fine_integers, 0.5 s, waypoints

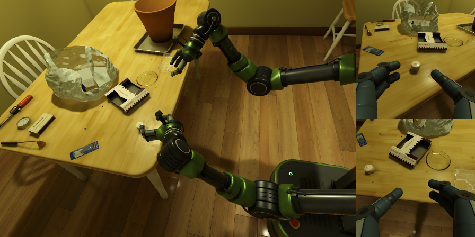R 787 -226 911, 68 9 -73, 17 -98 3, 47, tips 0 -32 145, 12 31 147, -12 32 146. L 805 57 875, 80 -42 -42, -49 -87 -7, 55, tips 0 37 145, 12 -36 147, -12 -36 147. Camera 521 454 1473, 25 -57 -78, -96 -24 -13
78694,-22571,91078,-28825,-2660,-11406,4670,0,-3247,14547,1151,3110,14688,-1152,3155,14636,80514,5709,87528,23825,-6872,15491,5548,0,3693,14526,1151,-3577,14674,-1151,-3555,14660

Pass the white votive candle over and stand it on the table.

done
